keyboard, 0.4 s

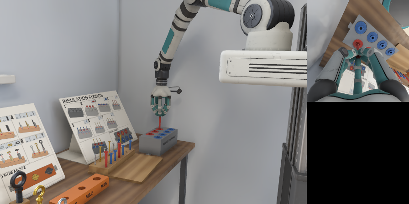R 45 267 1328, 0 100 0, -69 0 -73, 11, tips 0 -12 146, 12 -5 146, 9 11 146, -8 11 146, -12 -4 146. Base. Camera 432, 0 15 99, 100 -3 0

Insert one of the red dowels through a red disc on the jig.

> a2 f49 x11
